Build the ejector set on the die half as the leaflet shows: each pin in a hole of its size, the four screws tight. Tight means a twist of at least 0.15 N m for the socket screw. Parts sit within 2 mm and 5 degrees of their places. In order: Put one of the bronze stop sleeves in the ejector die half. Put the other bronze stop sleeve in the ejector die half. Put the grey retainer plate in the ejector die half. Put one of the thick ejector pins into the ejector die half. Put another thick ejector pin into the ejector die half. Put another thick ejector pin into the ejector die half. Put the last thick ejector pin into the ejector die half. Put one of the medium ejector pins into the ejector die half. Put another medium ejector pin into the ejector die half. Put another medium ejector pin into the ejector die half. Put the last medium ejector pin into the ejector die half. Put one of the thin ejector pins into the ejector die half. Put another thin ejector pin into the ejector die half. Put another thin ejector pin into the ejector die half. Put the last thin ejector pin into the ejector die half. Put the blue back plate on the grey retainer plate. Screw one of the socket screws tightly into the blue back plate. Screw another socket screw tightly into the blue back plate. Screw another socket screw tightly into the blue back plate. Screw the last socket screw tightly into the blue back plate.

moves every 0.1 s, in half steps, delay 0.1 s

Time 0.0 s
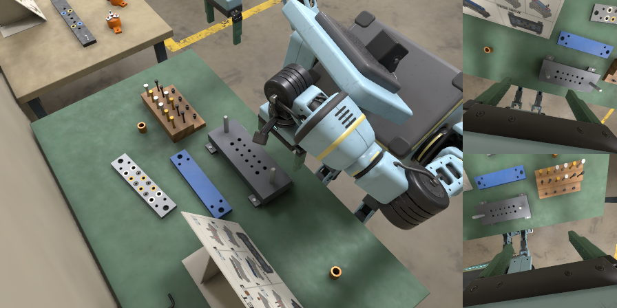C555 R494666466500600500439500579110e535638526 L529686379501600500439500580110e584660334

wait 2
R499500504
R498502510498504499500
R498502516496506499500
R496504522496506500500
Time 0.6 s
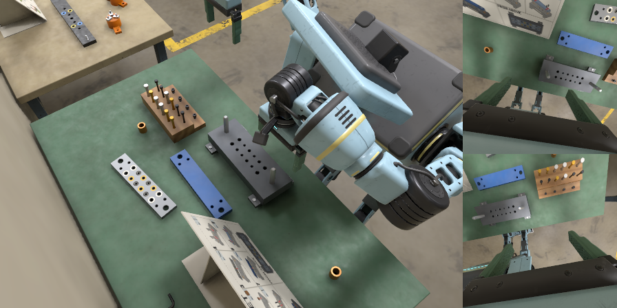C555 R493666467500600499440501580110e535639526 L529686379501600500439500580110e584660334

R494506526496508500500e508514523
R494508530494510498500e509516525
R494510536493512497500e509522532
R493514540490512498500e507530535
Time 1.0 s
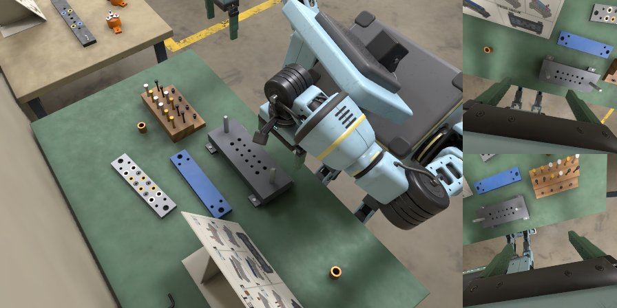C555 R492668474501600495446505584110e536642531 L529686379500600500439500580110e584660334

R492518542490512498500e507534537
R494520543491512496500e504538538
R494524541490514494500e504542538
R493532540488512493500e502548539
